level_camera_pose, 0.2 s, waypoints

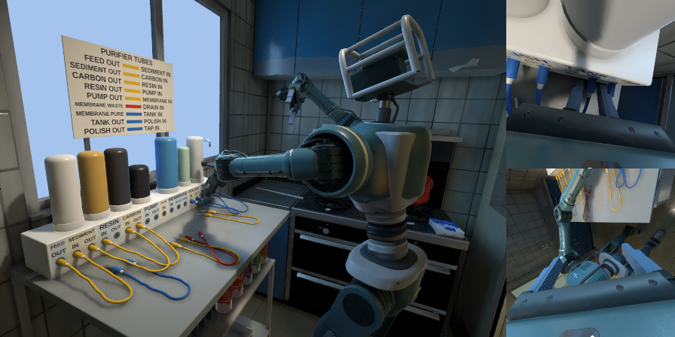R 159 -7 1117, -28 69 -67, 23 72 65, 110. L -188 382 1145, -39 86 34, 42 -16 89, 26. Base. Camera 431, 1 22 98, 100 -4 0
R540498529472569433523572565110 L453596536461586534542484589026 B500500500

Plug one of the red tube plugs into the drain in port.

R540498529472570434523572566110 L453595536460585533542485589026
